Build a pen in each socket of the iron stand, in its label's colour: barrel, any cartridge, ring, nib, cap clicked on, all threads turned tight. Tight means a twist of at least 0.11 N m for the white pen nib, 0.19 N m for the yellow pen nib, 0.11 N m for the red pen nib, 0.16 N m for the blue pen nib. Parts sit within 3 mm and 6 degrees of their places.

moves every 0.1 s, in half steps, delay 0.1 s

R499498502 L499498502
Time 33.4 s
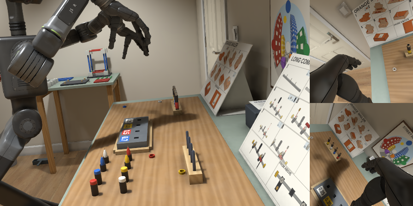C514 R477511511500600500591500541096t515488623i521606624m504606625r487607622l472604602e411517468 L474531625500600500409500459096t515512623i521394624m504394625r487393622l472396602e407499680

B500498499
B499493495
B497485490
L498498496 B495477485
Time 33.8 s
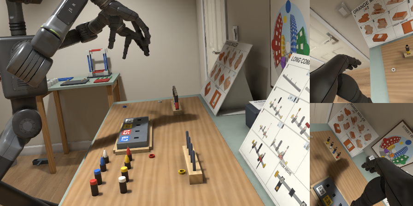C514 R476511509500600500592500540096t515488623i521606624m504606625r487607622l472604602e411517466 L475531623500600500408500460096t515512623i521394624m504394625r487393622l472396602e408499679

B493470481
B492464477
B491459474
B490455471
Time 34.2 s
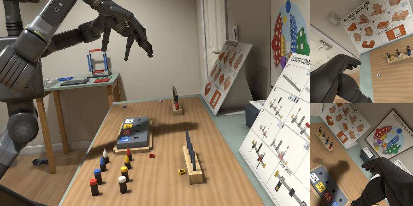C514 R474511487500600500594500534096t515488623i521606624m504606625r487607622l472604602e406517450 L479531601500600500406500466096t515512623i521394624m504394625r487393622l472396602e416499663

R496496505 B488450468
B487447465
B487445464
B487444463
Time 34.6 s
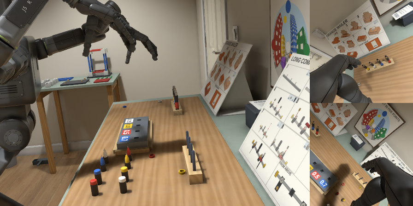C514 R467511453500600500597500525096t515488623i521606624m504606625r487607622l472604602e396517424 L483531566500600500403500475096t515512623i521394624m504394625r487393622l472396602e426499635

B487443463
B487445464
B488447466
B489450467
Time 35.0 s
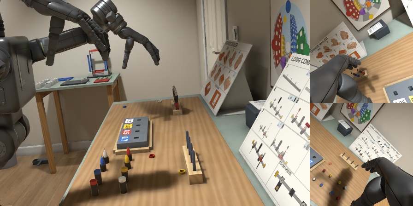C514 R455511416500600500599500514096t515488623i521606624m504606625r487607622l472604602e381517396 L484531526500600500401500486096t515512623i521394624m504394625r487393622l472396602e434499602

B489453469
B490458472
B492463476
B494469480
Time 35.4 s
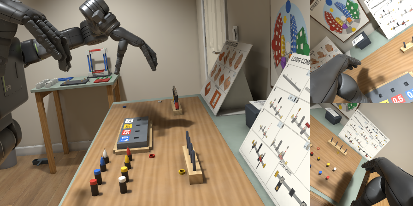C514 R442511387500600501600500505096t515488623i521606624m504606625r487607622l472604602e367517373 L480531495500600500400500495096t515512623i521394624m504394625r487393622l472396602e438499574

B495476484
B496483489
B498490494
hold
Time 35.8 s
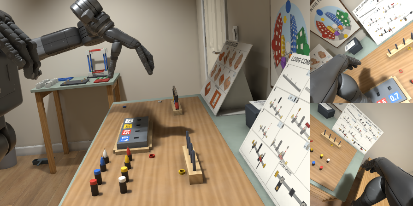C514 R435511374500600500600500500096t515488623i521606624m504606625r487607622l472604602e358517361 L478531480500600500400500500096t515512623i521394624m504394625r487393622l472396602e440499558

hold
hold
hold
hold
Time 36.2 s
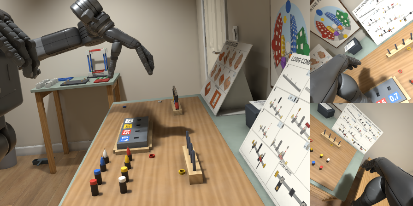C514 R435511375500600500600500500096t515488623i521606624m504606625r487607622l472604602e357517360 L478531480500600500400500500096t515512623i521394624m504394625r487393622l472396602e440499557

hold
hold
hold
hold
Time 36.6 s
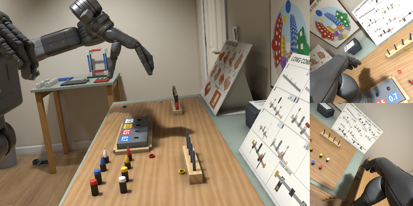C514 R434511374500600500600500500096t515488623i521606624m504606625r487607622l472604602e357517360 L478531479500600500400500500096t515512623i521394624m504394625r487393622l472396602e440499556

hold
hold
R499502502 L499502502e503516493
R500514503e508524499 L499516502e510554488
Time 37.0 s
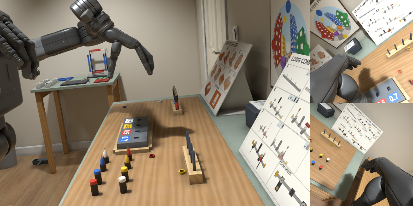C514 R435511374500600500600500500096t515488623i521606624m504606625r487607622l472604602e357517360 L478531479500600500400500500096t515512623i521394624m504394625r487393622l472396602e440499557

R502532501e516546500 L502536501e516594480
R503546503e526566500 L503550503e520616475
R503548503e530576501 L503550503e517616473
R500544503e533574501 L499546502e514610470
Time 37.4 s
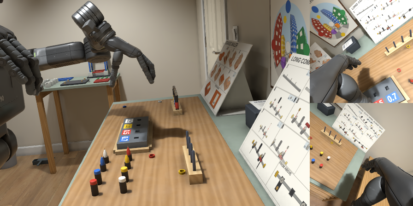C514 R435519374500600500600500500096t515488623i521606624m504606625r487607622l472604602e360525360 L479539479500600500400500500096t515512623i521394624m504394625r487393622l472396602e443515554

R496530502e530560501 L496530502e509592466
R492512504e524538502 Le503568467
Re514516501 L495498503
Le497510488
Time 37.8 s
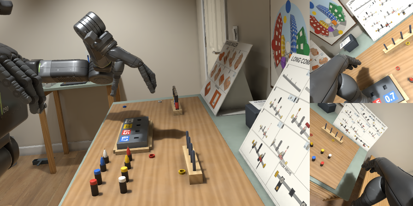C514 R435525374500600500600500500096t515488623i521606624m504606625r487607622l472604602e366537361 L479544479500600500400500500096t515512623i521394624m504394625r487393622l472396602e445535548

hold
hold
hold
hold
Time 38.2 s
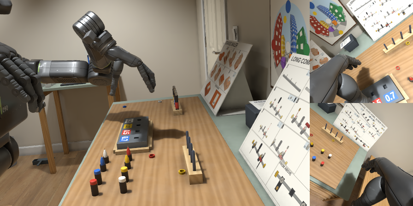C514 R434525374500600500600500500096t515488623i521606624m504606625r487607622l472604602e366538361 L478544479500600500400500500096t515512623i521394624m504394625r487393622l472396602e445536547

Li499500500m500513500r500505501
Li496500500m500539491r500528499l501515506
Li495500500m501556468r501560478l505546502
Li496500500m502545454r502558452l507563477
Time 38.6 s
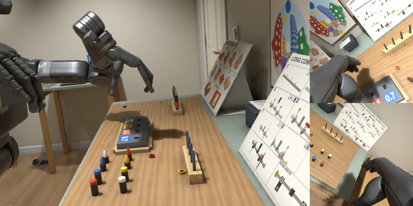C514 R434525374500600500600500500096t515488623i521606624m504606625r487607622l472604602e366538361 L478544479500600500400500500088t515512623i519395624m504423621r487413622l473406607e445536547

Lm502522461r504533448l506546454
Lr502507468l503517460
Ll501501482
Lm500500498r500499497l500498495
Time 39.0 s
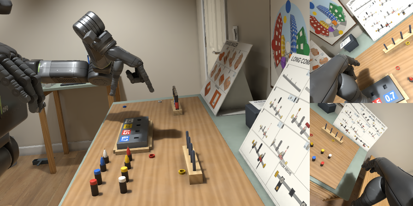C514 R434525374500600500600500500096t515488623i521606624m504606625r487607622l472604602e366538361 L478544479500600500400500500072t515512623i516395624m506457576r490460568l478462564e445536547

Lr500500499l500499497
Ri498500500m500487500r500495501 Ll500499497
Ri496500500m500461491r500472499l501485506
Ri495500500m501444468r501440477l505454502 Ll501500499
Rm502455454r502442452l507437477
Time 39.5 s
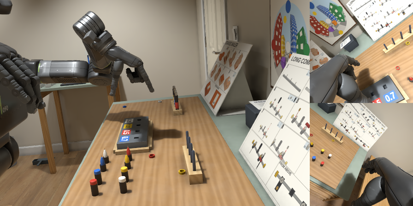C514 R435525374500600500600500500094t515488623i519606624m504589624r487597623l472601604e366538361 L478544479500600500400500500072t515512623i516395624m506456575r490460566l478460561e445536547

Ri498500500m502478461r505468448l506454454
Rr502494469l504483458
Rr500500489l501499481
Rm500500498l500502495
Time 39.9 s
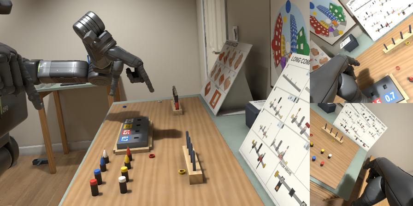C514 R434525374500600500600500500072t515488623i516605624m506544576r490540569l478538566e366538361 L478544479500600500400500500072t515512623i516395624m506456575r490460566l479460560e445536547

R503498512t500504501i500496501r500500499l501501497 L496496515t500496501i499509501
R511500540t500510501i500490501r500500499 L486490546t500490501i499515501e505486545
R521504570t500512501i500489501 L480484579t500489501i500515501e505474581
R527504594t500513500i500487500 L476480604t500487500i500513500e499464607
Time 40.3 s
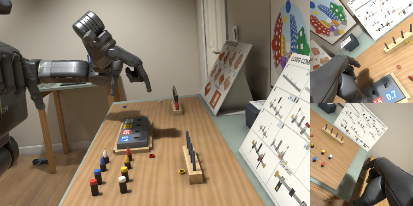C514 R436525377500600500600500500064t515492624i515600625m506544575r490540567l479539560e366537361 L477544482500600500400500500062t515508624i515404625m506456574r490460566l479460560e445536551

R530506603t500512500i500487500 L471478613t500488500i500513500e488454621
R531508605t500513500i500487500 L469478616t500488500i500512500e475446626
R533508603t500514500i500487500 L470478614t500487500i500512500e463442626
R533510603t500512500i500488500 L471478613t500489500i500512500e448438625
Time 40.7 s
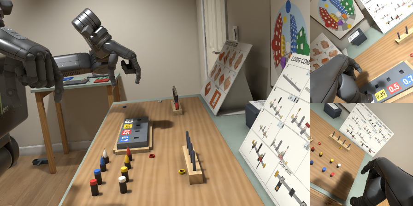C514 R442527397500600500600500500040t515508624i515583625m506544575r490540566l479539560e367526361 L472540504501600500400501500038t515492624i515421625m506456574r490460566l479460560e442527575

R533508603t500510500i500488500 L471478613t500490500i500505500e435442622
R533506603t500508500i500496500 L470476614t500491500i500505500e420446618
R533508606t500507500i500496500 L472480608t500499500e418462606
R533508606t500503500i499497500 L476482591t501482496i503522494m500500498r500500498l500500498e429482582
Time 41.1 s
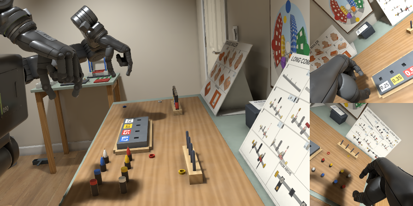C514 R448529417499600500600501500020t515522624i516570625m506544574r490540566l479539560e371506364 L466536527500600500400500500020t515479624i515431625m506457574r490460566l479460560e429516601

R534508604i500497500 L483488566t500498500i500501500m499500500r499500500l500501500
R535506603t501518495i502482495m500500498r500500498l500500498 L492492532t500499500i500498500m500500501
R535506603t500503499i500497499m500500499r499500500l500499500 L498496509t499504502i498490503m500500501r500500501
R534508602t500498501i499503501m500500501l500500501e568432575
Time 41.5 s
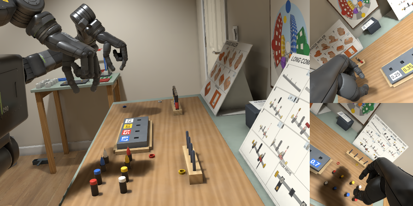C514 R455531439499600499600501500009t515529624i516563624m506544574r490540566l479539559e382486376 L462533541500600500400500500010t515473624i516438624m506456574r490460566l479461560e418514613

R530508596m500500501r500500501l500500501e565446573
R526506580e555464562 Li500499500
R518502558e543484542
R507500529i500501500e523498519
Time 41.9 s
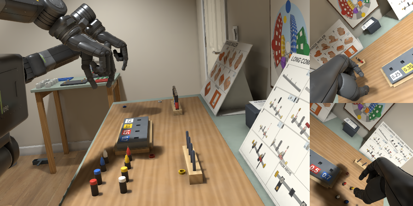C514 R461533458499600500600501500012t515528625i515566625m506544574r490540566l479539560e395474391 L462533541500600500400500500013t515473625i515434626m506456574r490460566l479461560e418513613

hold
hold
hold
hold
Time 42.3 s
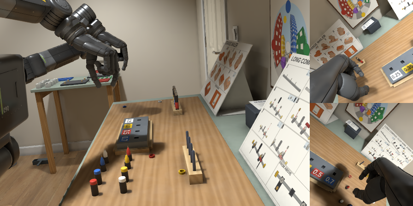C514 R462533462500600500600500500013t515527625i515566625m506544574r490540566l479539560e398474393 L462533541500600500400500500014t515473625i515433626m506456574r490460566l479461560e418514613

hold
hold
R497496497 L497496500
hold
hold
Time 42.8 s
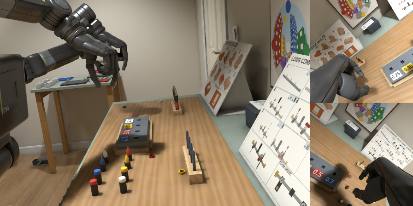C514 R462533461500600500600500500013t515527625i515566625m506544574r490540566l479539560e397474393 L462533541500600500400500500014t515473625i515433626m506456574r490460566l479461560e418513613

hold
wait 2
R499494494501502498500
R500492487503506497500
R501488480505512497500
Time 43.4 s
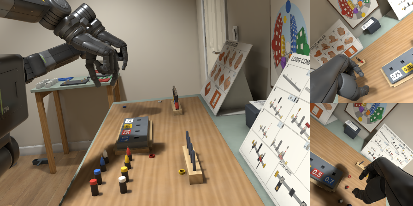C514 R462533461500600501600500499013t515527625i515566625m506544574r490540566l479539560e397474393 L462533541500600500400500500014t515473625i515433626m506456574r490460566l479461560e418513613

R500486472507516495500e476496488
R502482463509518495500e468496485
R502480456512522494500e462500480
R502476450513526493500e460506476
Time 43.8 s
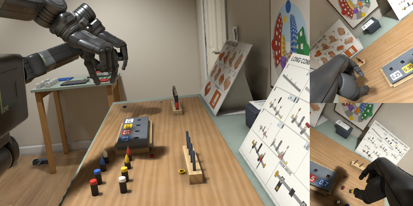C514 R463530455504600506599497488013t515527625i515566625m506544574r490540566l479539560e392473390 L462533541500600500400500500014t515473625i515433626m506456574r490460566l479461560e418513613

R500476446516528493500e454508474
R499474440520530491500e450510470
R496474435523534490500e447516467
R493474433526536490500e444522468
